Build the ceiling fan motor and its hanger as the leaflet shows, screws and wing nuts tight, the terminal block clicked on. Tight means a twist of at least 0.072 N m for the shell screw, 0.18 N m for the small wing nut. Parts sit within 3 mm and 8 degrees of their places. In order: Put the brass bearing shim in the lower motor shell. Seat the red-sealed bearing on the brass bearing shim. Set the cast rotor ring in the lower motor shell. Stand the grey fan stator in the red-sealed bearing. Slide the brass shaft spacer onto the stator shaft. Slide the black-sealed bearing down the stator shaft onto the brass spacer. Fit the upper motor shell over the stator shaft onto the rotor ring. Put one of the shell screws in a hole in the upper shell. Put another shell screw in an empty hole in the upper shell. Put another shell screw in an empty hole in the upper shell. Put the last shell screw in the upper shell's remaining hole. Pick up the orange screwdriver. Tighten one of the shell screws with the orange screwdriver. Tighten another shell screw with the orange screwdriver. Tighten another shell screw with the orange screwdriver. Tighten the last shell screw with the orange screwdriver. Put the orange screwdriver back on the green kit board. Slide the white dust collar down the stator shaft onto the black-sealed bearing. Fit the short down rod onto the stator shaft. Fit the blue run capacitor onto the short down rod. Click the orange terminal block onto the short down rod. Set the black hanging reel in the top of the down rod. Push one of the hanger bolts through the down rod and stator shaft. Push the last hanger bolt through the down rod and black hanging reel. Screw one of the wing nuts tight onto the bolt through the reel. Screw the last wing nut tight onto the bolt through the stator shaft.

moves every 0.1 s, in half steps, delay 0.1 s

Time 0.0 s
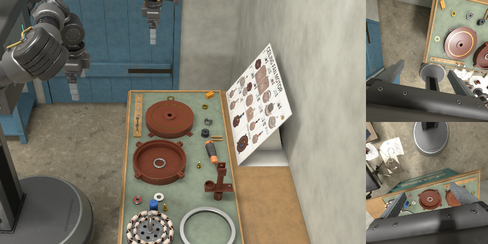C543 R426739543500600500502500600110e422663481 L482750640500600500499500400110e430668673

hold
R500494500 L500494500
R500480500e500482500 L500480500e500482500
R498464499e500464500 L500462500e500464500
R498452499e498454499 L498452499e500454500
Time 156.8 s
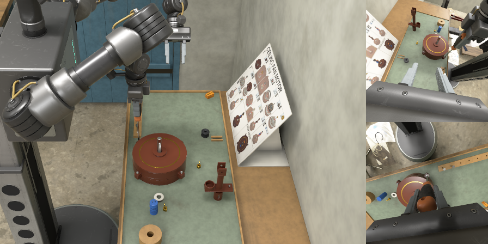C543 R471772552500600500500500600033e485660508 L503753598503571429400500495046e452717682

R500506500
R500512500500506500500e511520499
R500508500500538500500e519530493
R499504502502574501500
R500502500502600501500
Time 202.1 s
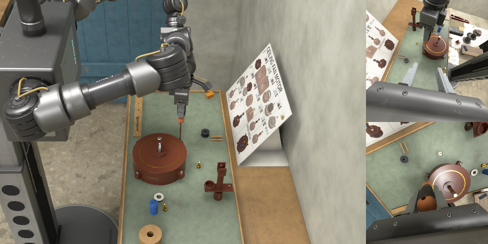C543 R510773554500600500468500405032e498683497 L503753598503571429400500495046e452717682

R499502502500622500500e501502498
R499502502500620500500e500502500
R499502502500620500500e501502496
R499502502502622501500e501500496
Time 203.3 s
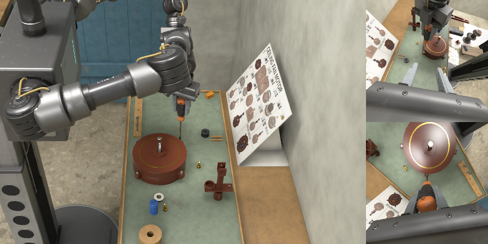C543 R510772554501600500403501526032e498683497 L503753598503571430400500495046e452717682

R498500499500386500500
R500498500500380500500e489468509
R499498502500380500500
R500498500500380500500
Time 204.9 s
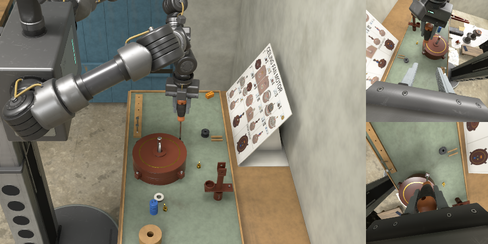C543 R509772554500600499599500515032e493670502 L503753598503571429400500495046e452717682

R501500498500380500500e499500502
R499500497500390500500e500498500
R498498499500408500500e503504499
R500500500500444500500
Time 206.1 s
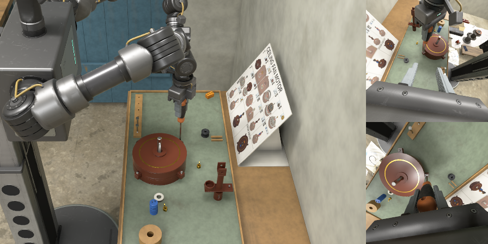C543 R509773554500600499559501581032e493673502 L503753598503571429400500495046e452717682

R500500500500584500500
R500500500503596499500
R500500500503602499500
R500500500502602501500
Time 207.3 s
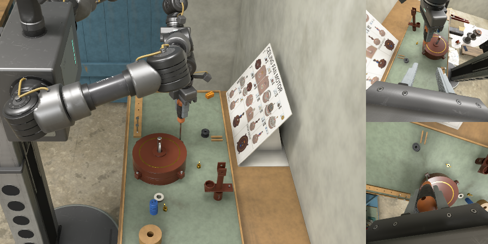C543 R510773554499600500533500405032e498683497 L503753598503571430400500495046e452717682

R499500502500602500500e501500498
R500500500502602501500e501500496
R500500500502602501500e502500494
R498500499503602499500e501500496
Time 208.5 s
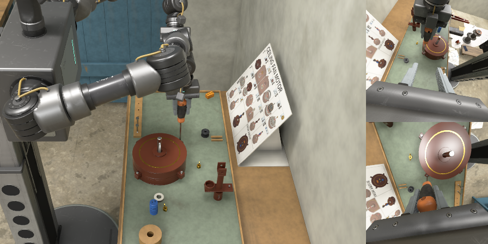C543 R509774554500600499403500476032e498684498 L503753598503571430400500495046e452717682

hold
hold
R501502498502510501500
R500504500504524499500
R502504501503530499500e502500494
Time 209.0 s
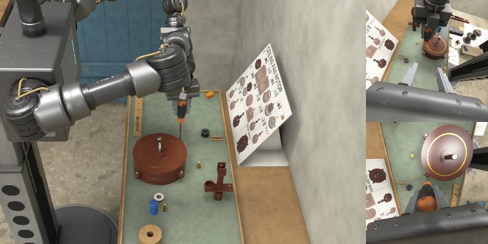C543 R509774554500600500402500481032e499684497 L503753598503571429400500495046e452717682

R501504503502530501500e497490501
R501504503502530501500
R501504503503528499500
R501504503503518499500
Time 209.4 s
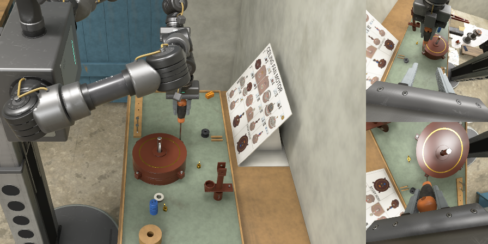C543 R509774554500600500400500502032e498683497 L503753598503571430400500495046e452717682

hold
R502504501503504499500
hold
hold
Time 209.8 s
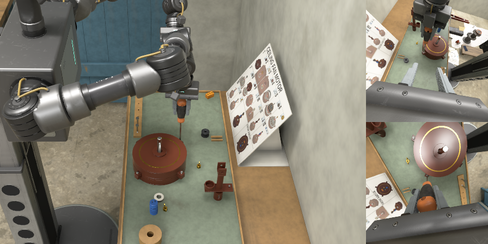C543 R509774553500600500400500507032e498684497 L503753598503571430400500495046e452717682

R500502500502492501500
R501500498501484498500
R501494498501488498500
R500488500
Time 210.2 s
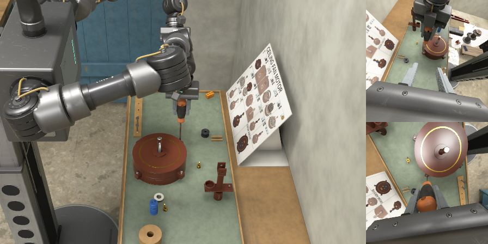C543 R509773553501600500400501500032e498683496 L503753598503571429400500495046e452717682

R500476500
R498468499500496500500
R499460496500484500500
R501458492500468500500
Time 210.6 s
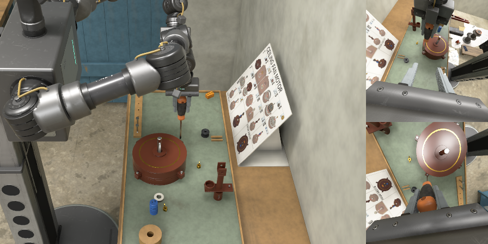C543 R509768553501600501400501497032e497679496 L503753598503571429400500495046e452717682

R501460484499442502500e490454486
R500464473499416502500e488448479
R502470463500402500500
R502476454500396500500
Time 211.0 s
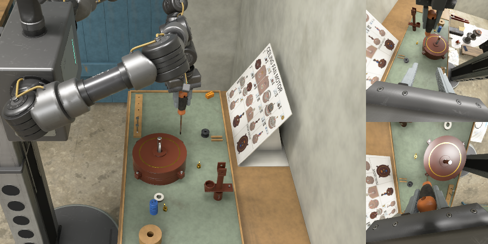C543 R510760549500600500413500451032e495669491 L503753598503571429400500495046e452717682

R503482451500392500500
R502488448500392500500
R502492448498394499500e488464465
R502494448499394502500e488466467
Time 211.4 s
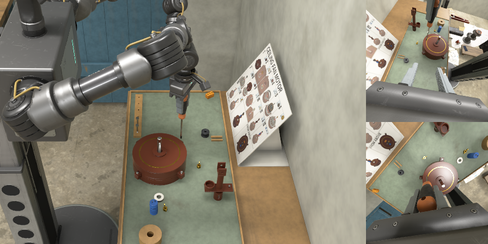C543 R510757539500600501473501404032e494661482 L503753598503571429400500495046e452717682

R502496448499392502500e488470465
R502500448500394500500e490474465
R502504448500392500500e490478467
R502508448500392500500e491480470
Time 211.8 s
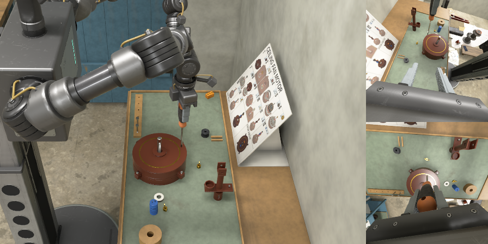C543 R510757528500600500550500413032e491656475 L503753598503571429400500495046e452717682

R501514452500394500500e493486475
R501520456500396500500e500502473
R503528465499406502500e511518474
R502530475499424502500e516528478
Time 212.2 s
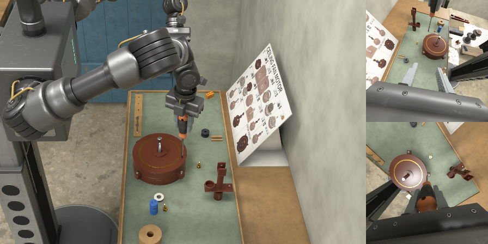C543 R511761518500600499596500473032e491656469 L503753598503571429400500495046e452717682

R502524486500450500500e514524483
R499516496500474500500e510518489
Re506510496
hold
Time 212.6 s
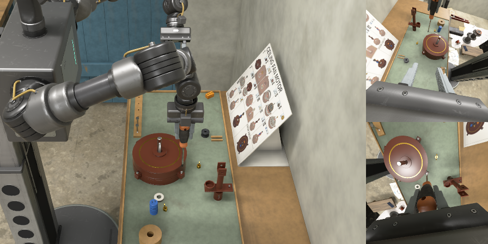C543 R511765515500600499600500505032e494660467 L503753598503571430400500495046e452717682

R498500499500500500500
hold
hold
hold
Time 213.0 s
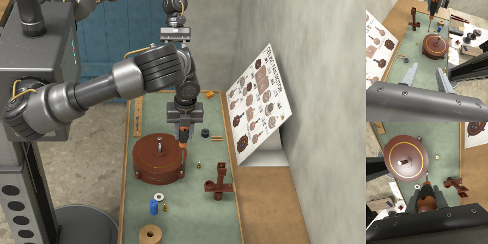C543 R511765515500600499600500505032e494660467 L503753598503571430400500495046e452717682

R500498500
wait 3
R500516500
R499530502
R499532502
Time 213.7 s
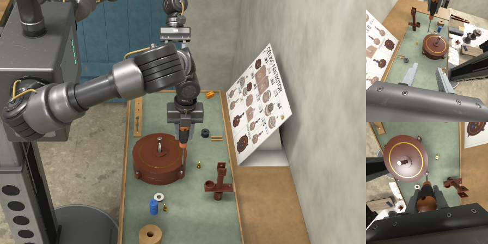C543 R511767515499600499600501505032e495663467 L503753598503571430400500495046e452717682

R499524502
R498518499
R498514499500506500500
R498508499500538500500
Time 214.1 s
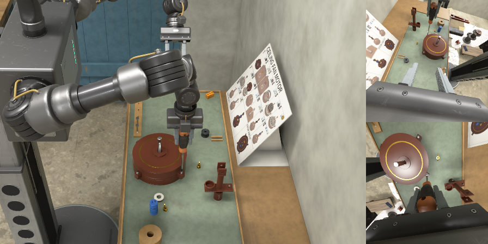C543 R511772516500600499600500505032e496666468 L503753598503571429400500495046e452717682

R500506500500572500500
R500506500500600500500e507518490
R500506500500616500500
R500506500500622500500
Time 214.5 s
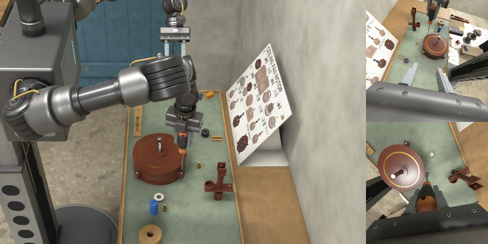C543 R511773516500600499587500451032e498669467 L503753598503571429400500495046e452717682

R501506498502622501500e508524482
R499506497502622501500
R498506499502624501500
R500504500501624503500
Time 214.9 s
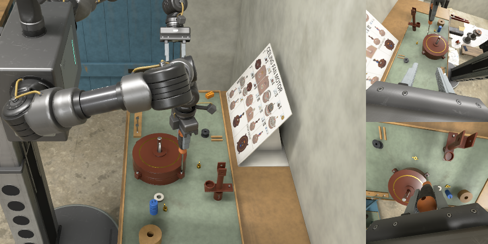C543 R511773516500600500516500401032e499673463 L503753598503571429400500495046e452717682

R500504500501622503500e506522487
R499504502502622501500
R497504501502620501500
R499504502502620501500e505522491
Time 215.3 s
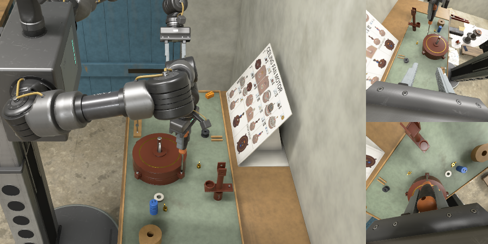C543 R511773516500600500433500426032e500678461 L503753598503571430400500495046e452717682

R500504500502622501500
R500504500502622501500
R500504500502622501500e502508494
R499504502502608501500e499494497
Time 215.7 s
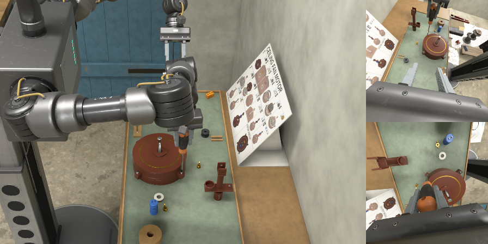C543 R511773515501600500400501505032e501681460 L503753598503571429400500495046e452717682

R499504502502592501500
R499496502502556501500
R499490502502516501500
R499490502502466501500e496484499
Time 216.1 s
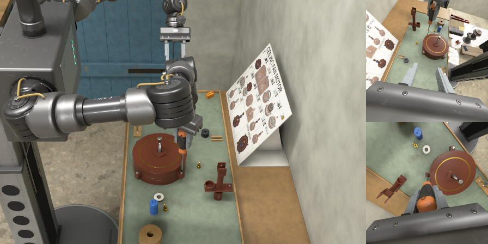C543 R511772515500600500417501556032e501680460 L503753598503571429400500495046e452717682

R500494500502426501500e496482501
R500498500500398500500
R500500500501388498500
R500500500501380498500
